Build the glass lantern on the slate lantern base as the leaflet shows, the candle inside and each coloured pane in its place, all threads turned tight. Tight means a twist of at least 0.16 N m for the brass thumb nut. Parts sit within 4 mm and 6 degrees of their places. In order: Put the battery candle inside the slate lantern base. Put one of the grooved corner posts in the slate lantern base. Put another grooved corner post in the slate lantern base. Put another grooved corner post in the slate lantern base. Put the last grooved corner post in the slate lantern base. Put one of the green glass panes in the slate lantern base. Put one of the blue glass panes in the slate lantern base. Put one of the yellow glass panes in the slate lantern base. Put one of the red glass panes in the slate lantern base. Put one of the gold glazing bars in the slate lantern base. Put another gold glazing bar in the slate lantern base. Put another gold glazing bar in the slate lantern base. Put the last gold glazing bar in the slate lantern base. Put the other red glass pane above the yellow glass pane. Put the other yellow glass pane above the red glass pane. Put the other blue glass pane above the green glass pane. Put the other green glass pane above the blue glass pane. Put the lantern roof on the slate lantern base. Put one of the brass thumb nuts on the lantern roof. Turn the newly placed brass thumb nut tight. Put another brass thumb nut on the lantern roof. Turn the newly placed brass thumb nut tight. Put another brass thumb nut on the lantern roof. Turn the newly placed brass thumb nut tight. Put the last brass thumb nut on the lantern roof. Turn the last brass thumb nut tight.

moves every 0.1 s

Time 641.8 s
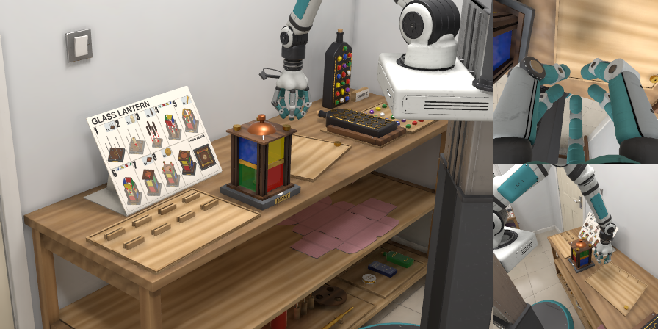C523 R535697824500600499595500530034t500475646i523492646m515520646r485520646l477492646e567549776

R535524536501496500500
R536524536500496500500
R536524536500497500500
R535524536501497500500
R535524536501497500500
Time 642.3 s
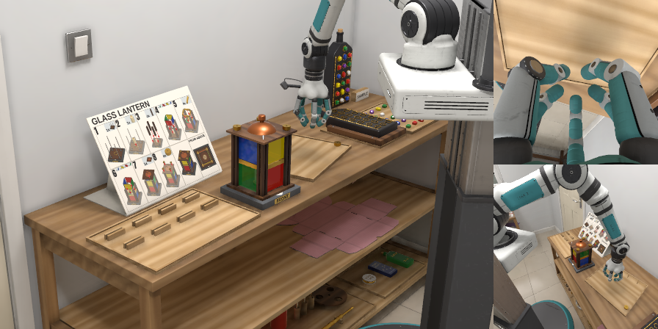C523 R554711845500600499593500536034t500475646i523492646m515520646r485520646l477492646e577563790

R535524535501496500500
R535525535501496500500
R535525535501497500500
R534524535501497500500
R530521531501497500500
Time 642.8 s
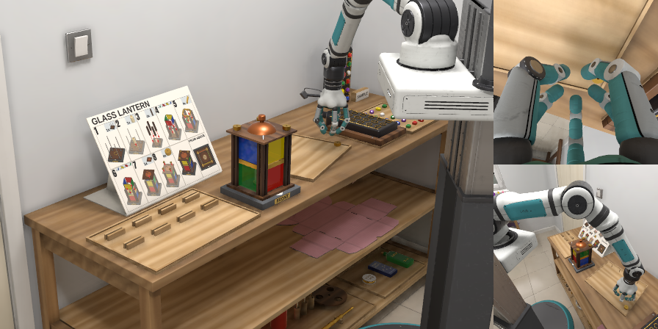C523 R570724863500600499591501541034t500475646i523492646m515520646r485520646l477492646e588582800

R525518525501498500500
R517513517501498500500
R510508511
R505503505
hold
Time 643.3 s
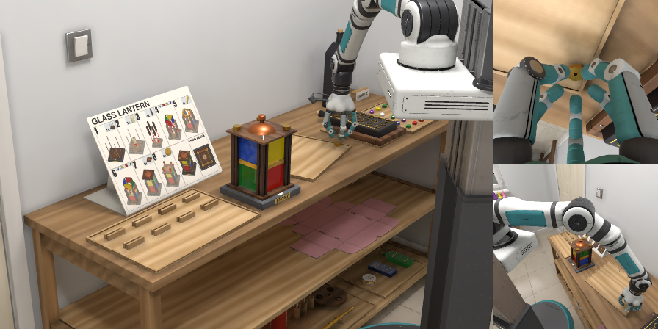C523 R579730872500600500590500544034t500475646i523492646m515520646r485520646l477492646e593594803

hold
R500499499
hold
hold
R499499498
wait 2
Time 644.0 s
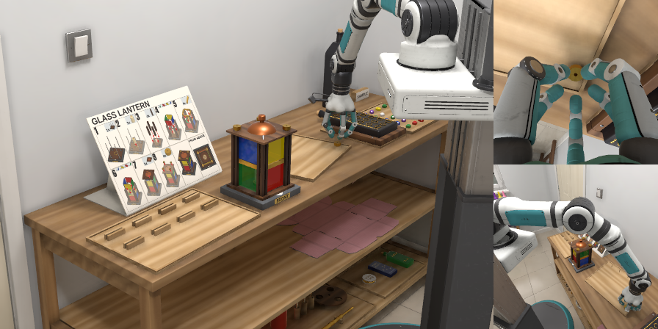C523 R578730872500600500590500544034t500475646i523492646m515520646r485520646l477492646e593594803

hold
R500504499
R501510499
R501513499
R501513499t500501500i499500500m499500500r501499500l501500500
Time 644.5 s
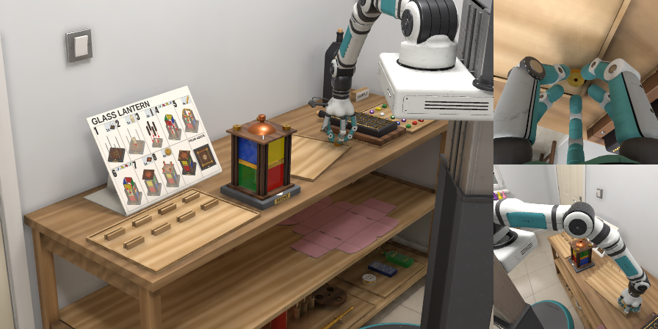C523 R578735872500600500590500544034t500475646i523492646m515520646r485520646l477492646e593597803

R500510499t500504500i496501500m497497500r503496500l504501500
R500508498t500508500m495494500
Rt500504500i496502500m498497500r503496500l504502500
Rt500504500i496502500m497496500r503496500l504502500
Rt500503500i496502500m498497500r503496500l504502500
